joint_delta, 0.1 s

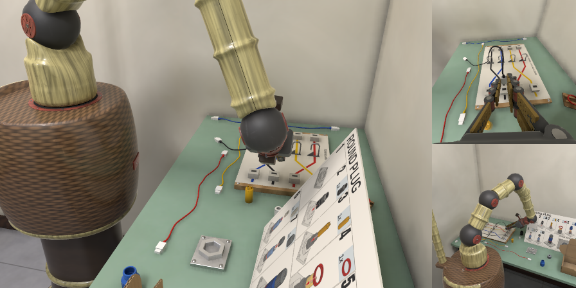R joints 32 40 25 90 59 66 26, 580 -87 114, 20 80 -57, 97 -24 0, 15. Torso joints 254. Camera 468 -887 531, -4 89 -45, 100 4 0

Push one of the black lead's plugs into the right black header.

R506538508475513516478486
